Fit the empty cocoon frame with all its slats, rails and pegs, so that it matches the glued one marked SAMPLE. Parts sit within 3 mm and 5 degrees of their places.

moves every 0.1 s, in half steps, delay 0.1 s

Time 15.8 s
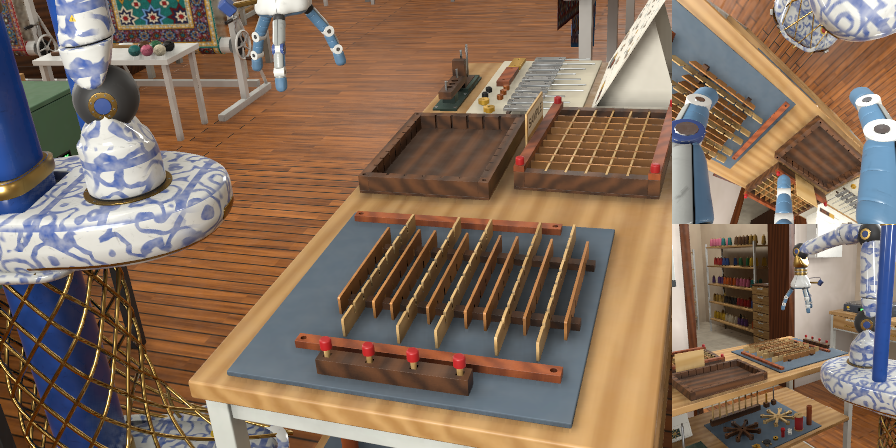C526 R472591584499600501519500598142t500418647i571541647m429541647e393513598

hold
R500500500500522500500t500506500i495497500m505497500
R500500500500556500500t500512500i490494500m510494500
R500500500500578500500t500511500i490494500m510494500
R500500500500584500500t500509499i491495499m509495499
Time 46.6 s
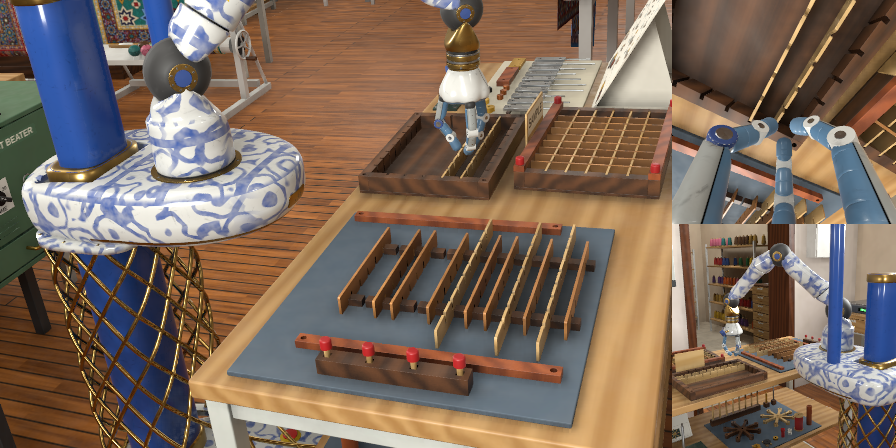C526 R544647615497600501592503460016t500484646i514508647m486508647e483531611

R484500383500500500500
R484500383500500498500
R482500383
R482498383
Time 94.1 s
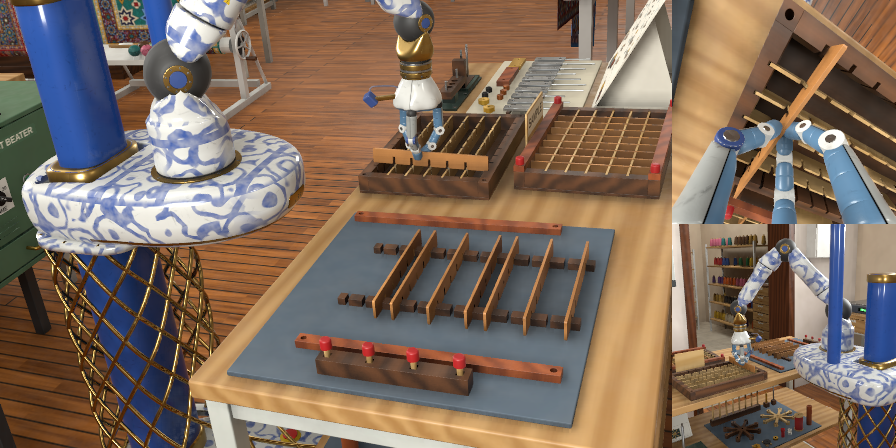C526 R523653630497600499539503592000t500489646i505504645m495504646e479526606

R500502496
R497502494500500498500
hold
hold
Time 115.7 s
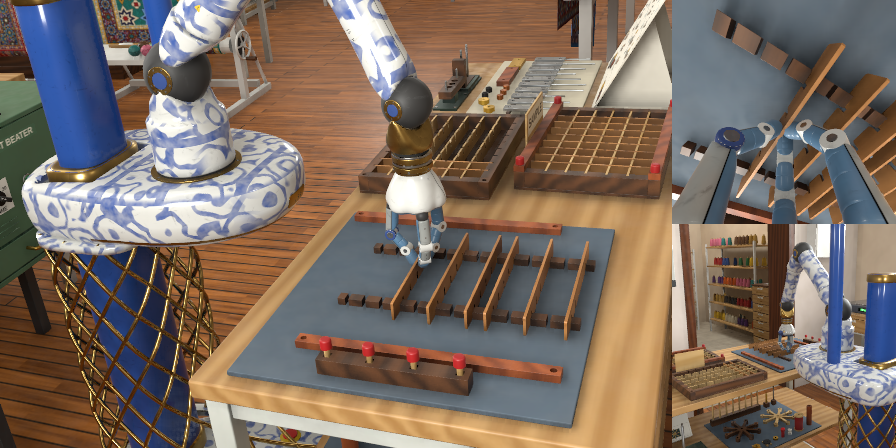C526 R513658538500600500592500461000t500489646i506504645m495504646e477528567

R502428524500490502500
R506442550500480502500
R510464571500470500500
R513480585500464500500
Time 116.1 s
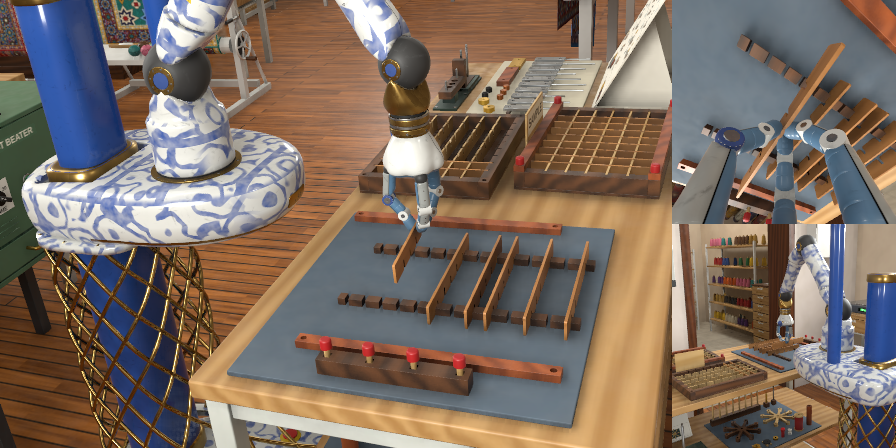C526 R514645543500600500595500468000t500490646i506504645m495504646e470520574

R516490591500462502500
R514496593500462502500
R514498593500462500500
R514500593500462500500
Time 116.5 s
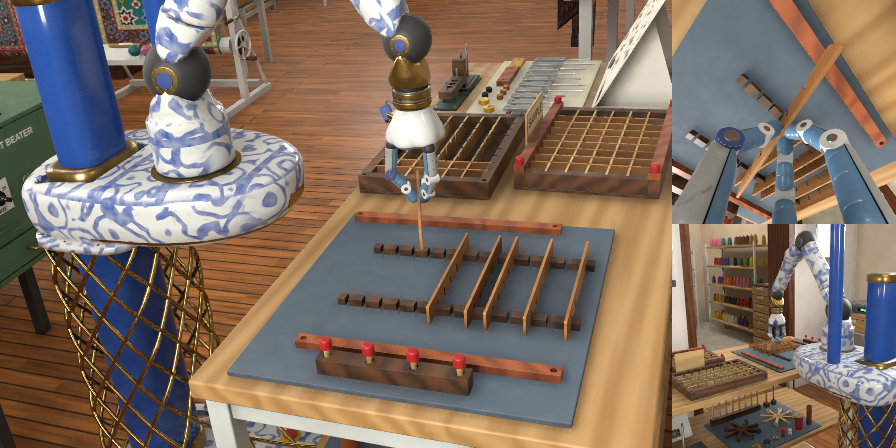C526 R518642564500600499600500497000t500490646i506504645m495504646e467517583

R514500593502462500500
R514500591502462500500
R514500591500462500500
R514500591500462500500
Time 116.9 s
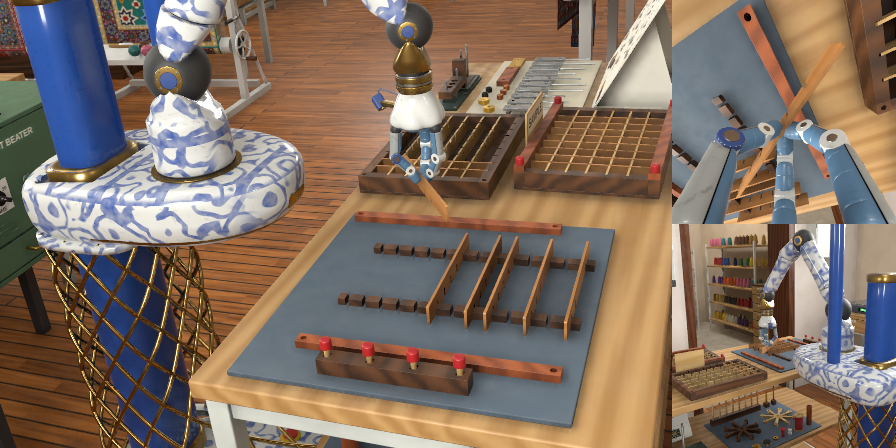C526 R520642581500600500598500522000t500490646i506504645m495504646e467516588

R514500593502462500500
R514500593502462500500
R514500593500462500500
R514498593500462500500
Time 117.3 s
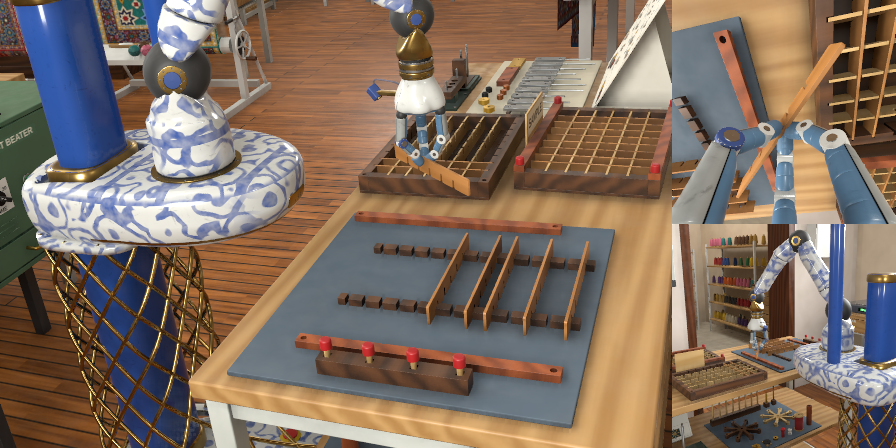C526 R523642600500600500588500548000t500490646i506504645m495504646e469517594

R514498591500462500500
R514500589500462500500
R516500593502462500500
R514502593502462500500
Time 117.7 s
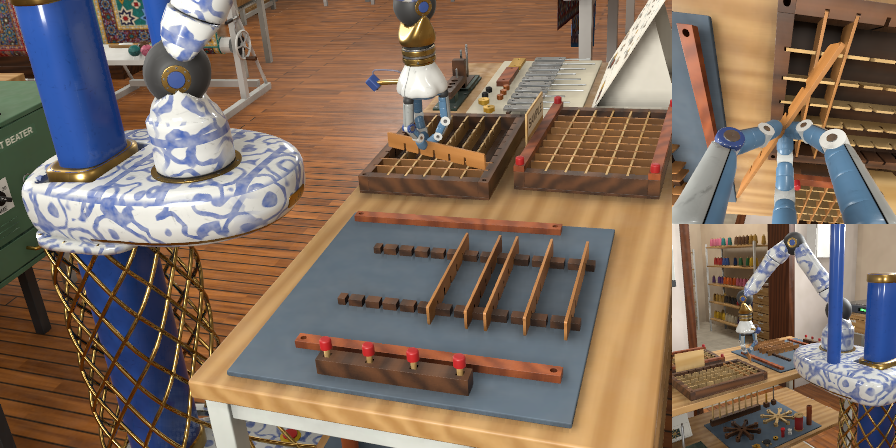C526 R526642620500600499571500570000t500490646i506504645m495504646e473520601

R514506591500462500500
R511512579500466498500e520524540
R510520567502472498500
R508532547502480500500
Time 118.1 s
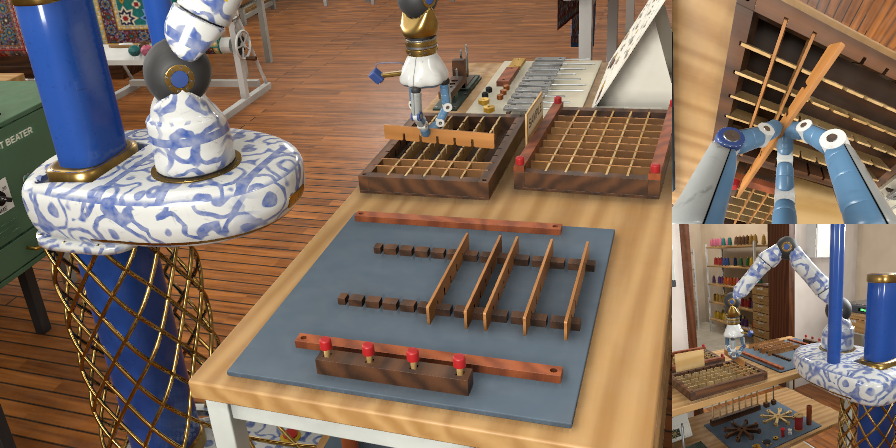C526 R529644640500600500548500588000t500490646i506504645m495504646e478526610

R507538530500488500500
R503526514500494498500
hold
hold
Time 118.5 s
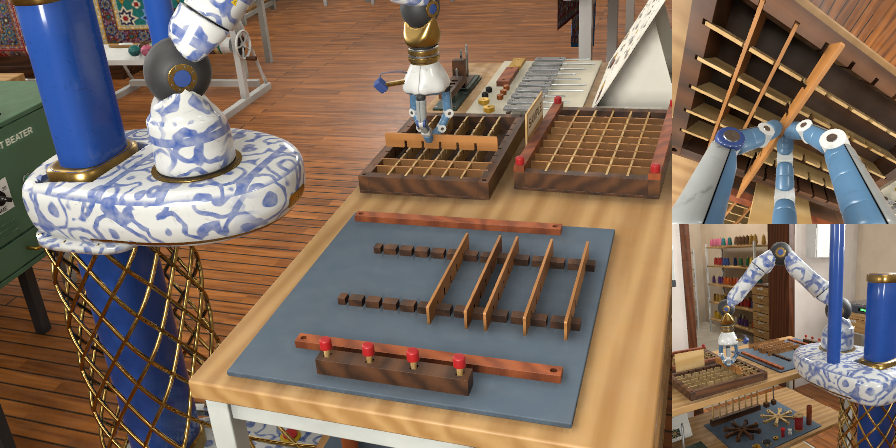C526 R530651646500600500540500592000t500490646i506504645m495504646e481530613

hold
R498502498500500502500
R496502498498500504500
R496502498499502506500
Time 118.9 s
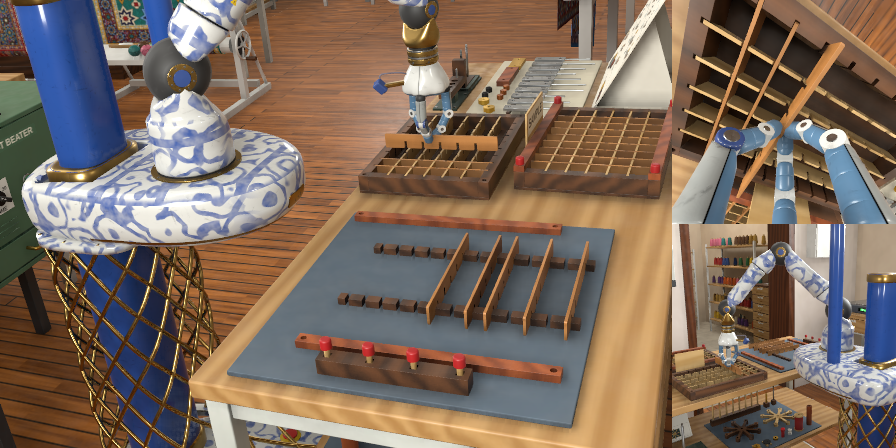C526 R530651646500600500540500592000t500490646i506504645m495504646e482530613

R498504498499502506500
R500506498
R500506498
R500504500
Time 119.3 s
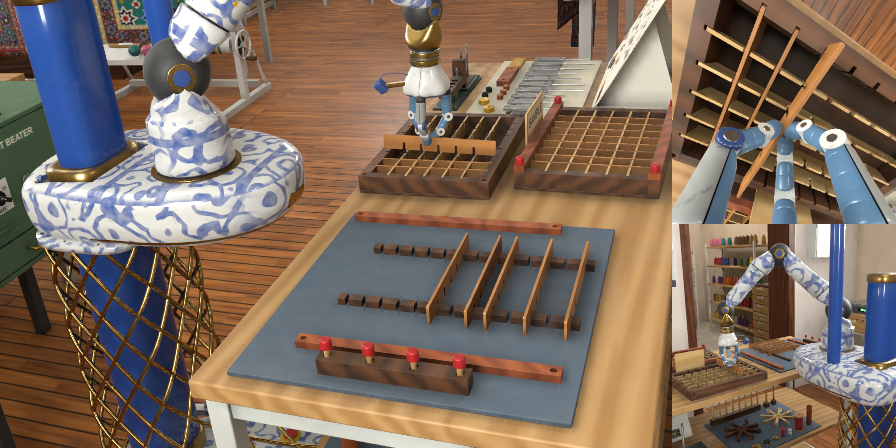C526 R529652645496600499541503591000t500490646i506504645m495504646e483532613

R502502502
R503500506
R503500506
R502504502498500498500
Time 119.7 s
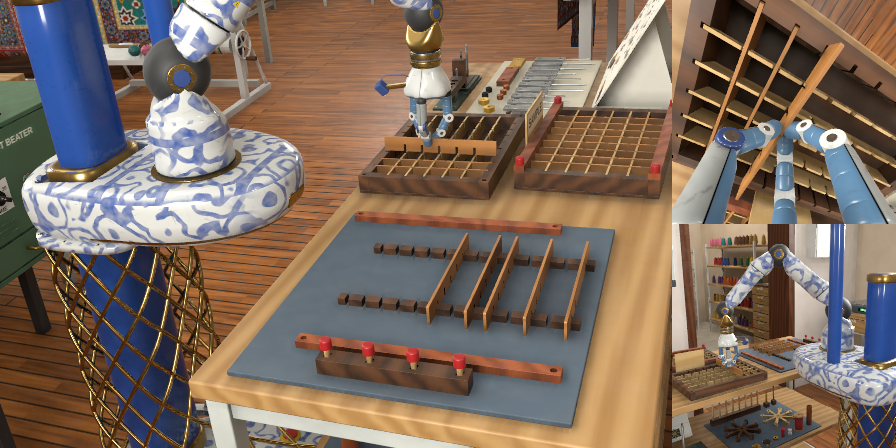C526 R530652646496600499541503591000t500490646i506504645m495504646e483532614

R502506500498500496500
R500504498
R500502496500500496500
R497500494
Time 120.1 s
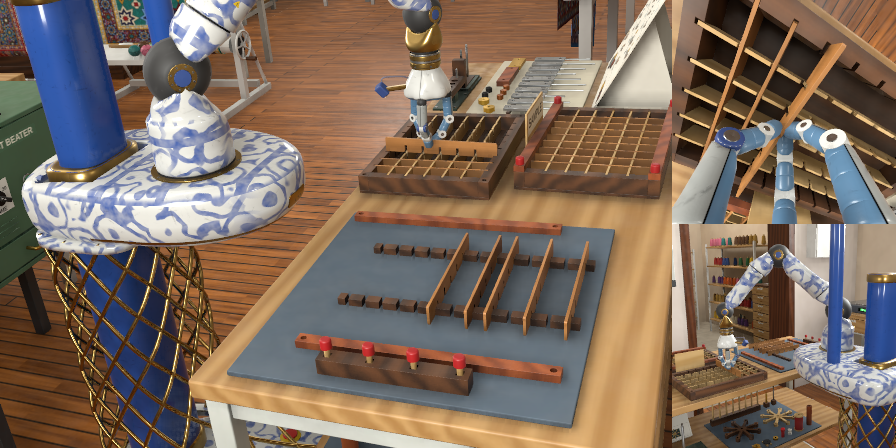C526 R530653646498600498541503591000t500490646i506504645m495504646e483532615

R498500496
hold
R498502502
R498506502
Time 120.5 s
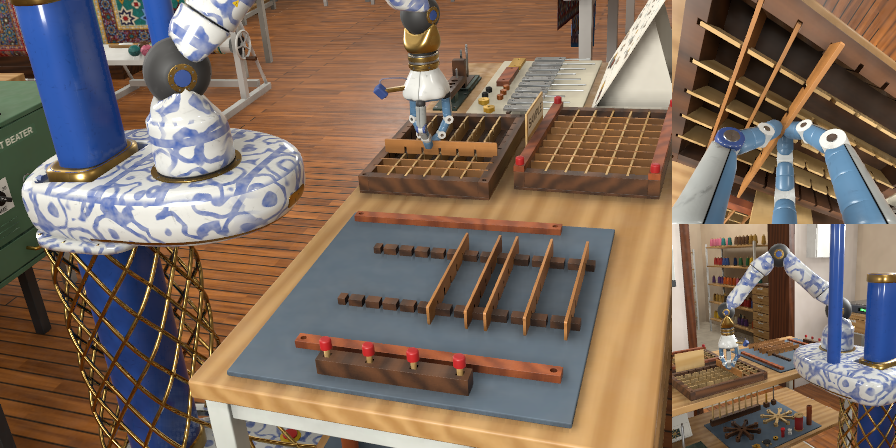C526 R530653645499600498541503591000t500490646i506504645m495504646e482532615

R500508502
hold
hold
hold
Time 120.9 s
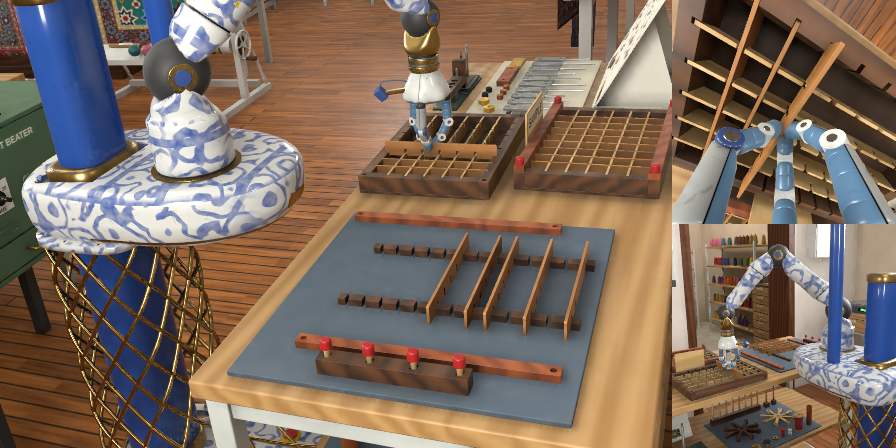C526 R530655646499600498541503591000t500490646i506504645m495504646e483533615

R500508500
R500518500
R500522500
R500520500
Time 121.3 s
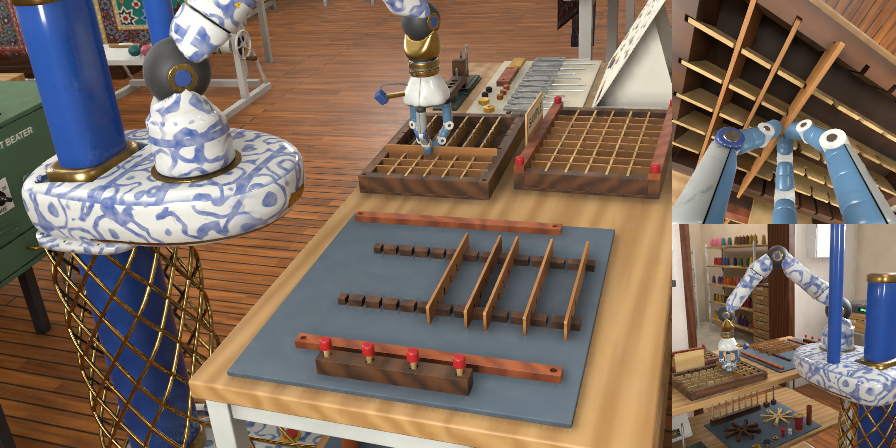C526 R530658646499600497541503591000t500490646i506504645m495504646e484534616

hold
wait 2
Rt500508496i492495495m509494494
R500500502t500501500i499500500m501500500
R500500504t500499500i501500500m499500500
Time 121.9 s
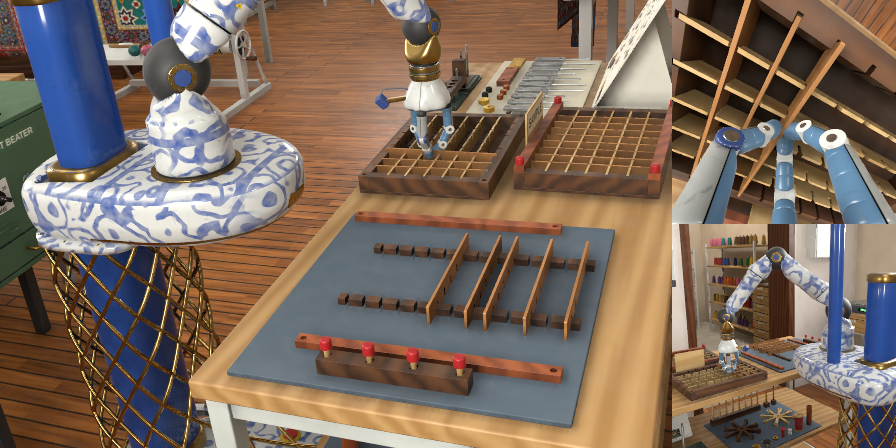C526 R530659646499600498541502591001t500489647i506504645m495504646e485535616

R500498504t500499500i502501500m499501500
R500494502t500499499m499501499
R500490502t500499499i503502500m499501499
R500484500t500498499i503502500m498502500
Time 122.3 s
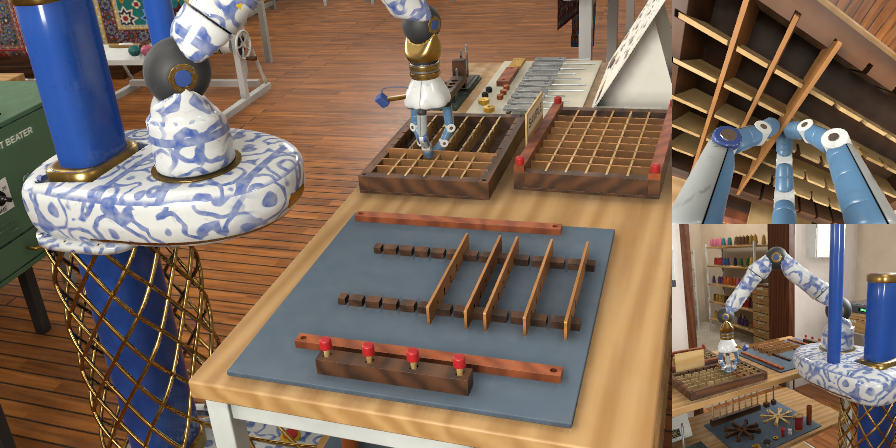C526 R530658646499600498541503591006t500485647i508505645m492505646e484535616

R498480498t500498499
R498484498m498501500
Rt500501500i503501501m496502500
Rt500501500
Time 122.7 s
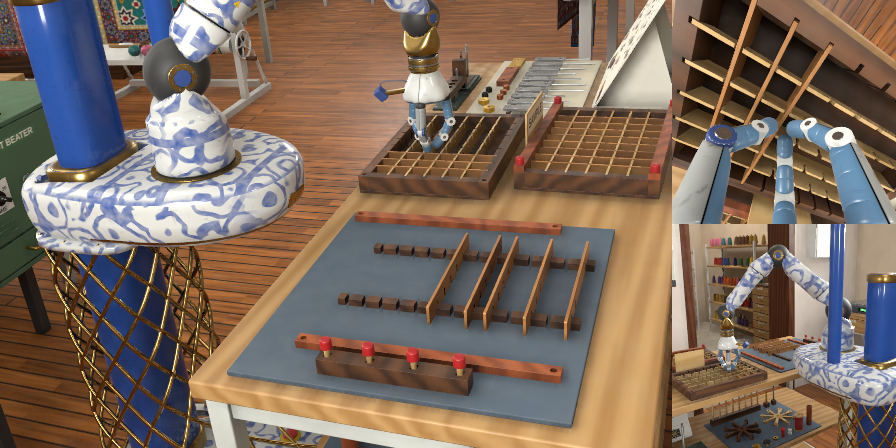C526 R530655646499600498541503591011t500484646i510507645m490507646e483533615

Ri503501502m497501501
R500496498
R499478484500506500500i502501501m499500501
R499462466500514500500m499500500
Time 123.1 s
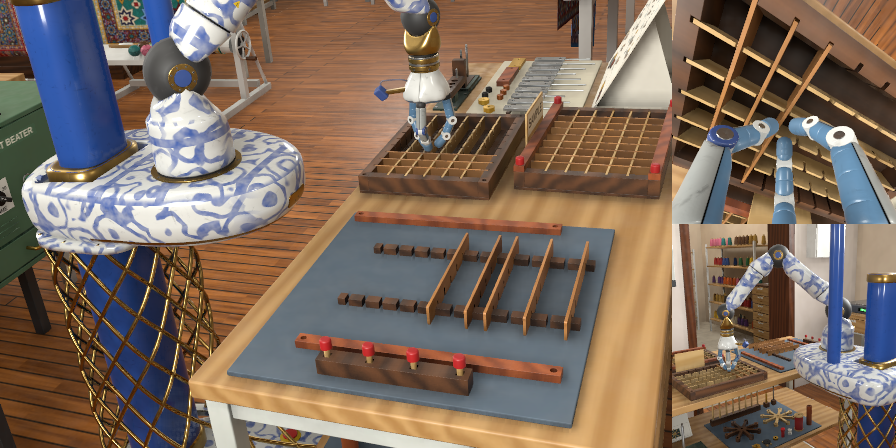C526 R530654646499600498541503591014t500485646i513508647m487508647e483533615

R499462440500522500500
R497474420500530500500
R496486408500536500500
R496492404500538500500
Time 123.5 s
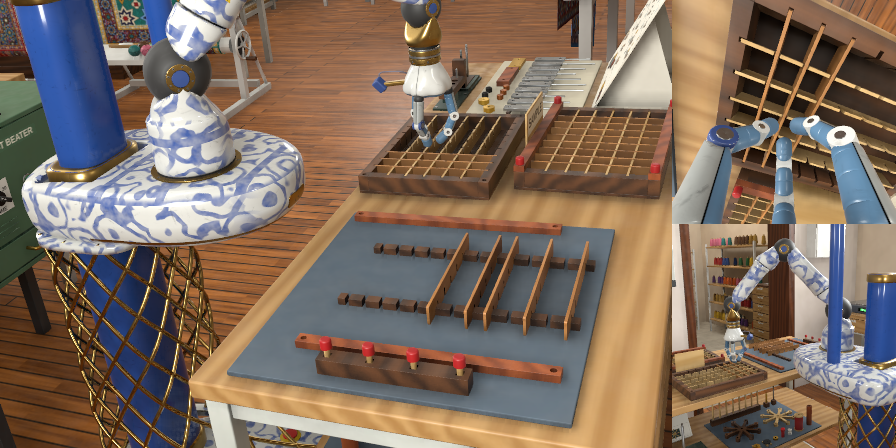C526 R530647632499600498557502582015t500485646i514508647m486508647e479527609

R496496406500536500500
R498500404500538500500
R498500404500538500500
R498500404500536500500
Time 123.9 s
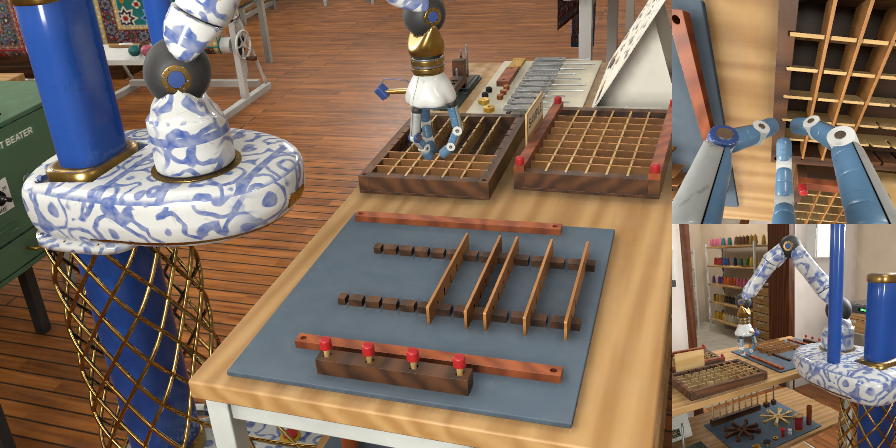C526 R529647610499600499579502561016t500485646i514508647m486508647e476522599

R496500404500536500500
R496500404500538500500
R496500406500538500500
R496500406500536500500
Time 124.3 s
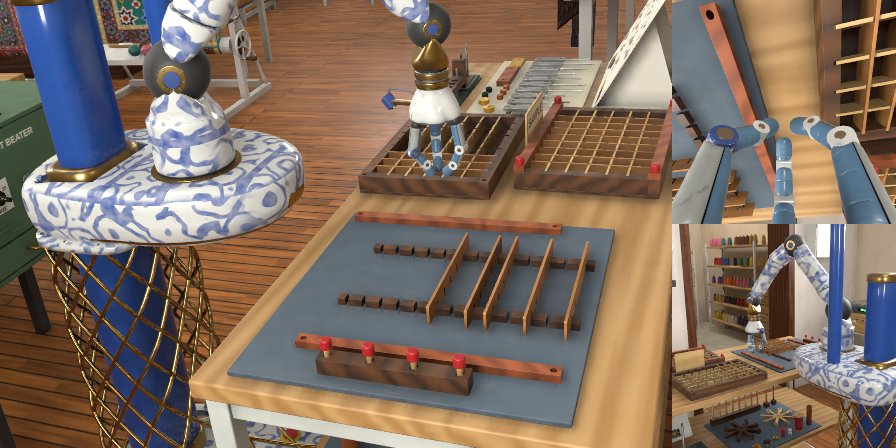C526 R528647590499600499593501537016t500485646i514508647m486508647e475521591

R496500406500536500500
R498500404500538500500
R498500406500538498500
R496498404500538498500
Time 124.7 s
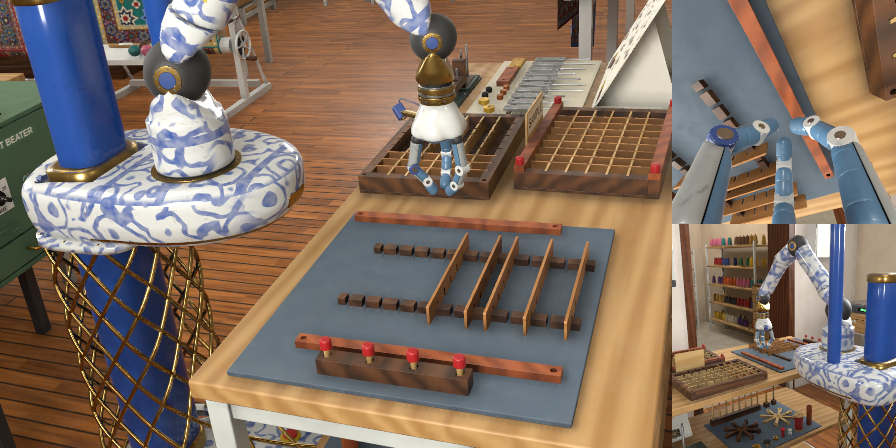C526 R527647572499600500599501514016t500485646i514508647m486508647e475522585

R496498406500536500500
R496500404500536500500
R498502404500536498500
R496504406500538498500
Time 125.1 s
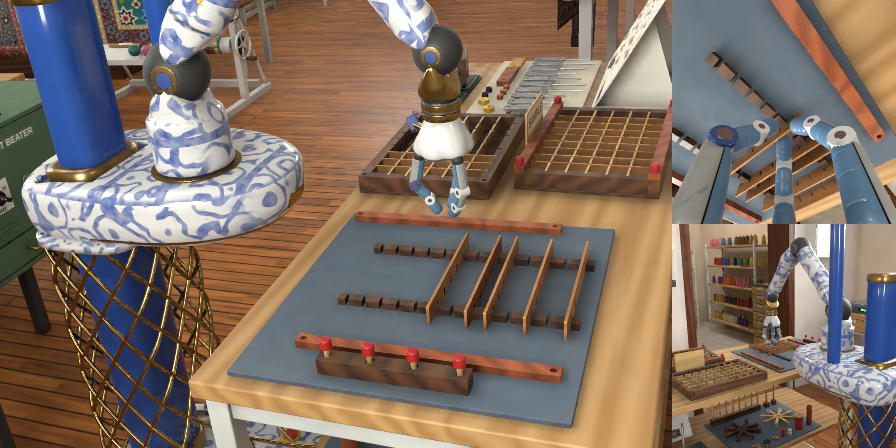C526 R527647552499600501599501487016t500485646i514508647m486508647e476524577

R497508416500534500500
R498514428498528500500
R497524446498520500500
R499532464500514498500
